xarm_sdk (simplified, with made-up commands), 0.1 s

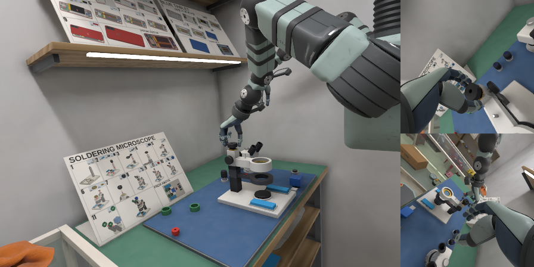R 471 -237 344, -1 0 -100, 9 100 0, 42, tips 13 12 104, 20 67 105, 6 67 105, -8 34 55. L 506 -21 221, 0 -1 -100, -100 -3 0, 43, tips 13 -12 104, 20 -67 106, 5 -67 105, -8 -34 55. Base. Camera 41 677 420, 65 -74 -18, -76 -65 -11
right.set_servo_cartesian([471.3, -237.5, 343.7, 179.9, -0.5, 174.6])
right.set_gripper_position(446)
right.move_thumb(12.8, 11.8, 104.4)
right.move_index(19.8, 66.6, 105.3)
right.move_middle(5.7, 67.0, 104.9)
right.move_ring(-8.4, 33.9, 55.2)
left.set_servo_cartesian([505.7, -21.0, 220.6, 179.9, -0.4, -88.2])
left.set_gripper_position(454)
left.move_thumb(12.7, -11.5, 104.5)
left.move_index(20.2, -67.0, 105.6)
left.move_middle(5.1, -67.4, 105.0)
left.move_ring(-8.1, -33.8, 55.3)
base.move(0.0, 0.0, 0.0)

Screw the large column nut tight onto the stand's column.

right.set_servo_cartesian([471.4, -237.6, 343.8, 179.9, -0.5, 174.6])
right.set_gripper_position(444)
right.move_thumb(12.8, 11.6, 104.4)
right.move_index(19.8, 66.8, 105.3)
right.move_middle(5.7, 66.9, 104.9)
right.move_ring(-8.4, 33.8, 54.9)
left.set_servo_cartesian([505.6, -21.1, 220.4, 179.8, -0.4, -88.2])
left.set_gripper_position(354)
left.move_thumb(12.7, -16.7, 104.5)
left.move_index(20.2, -61.9, 105.6)
left.move_middle(5.1, -62.4, 105.0)
left.move_ring(-8.1, -33.8, 55.4)
base.move(0.1, -0.1, 0.0)
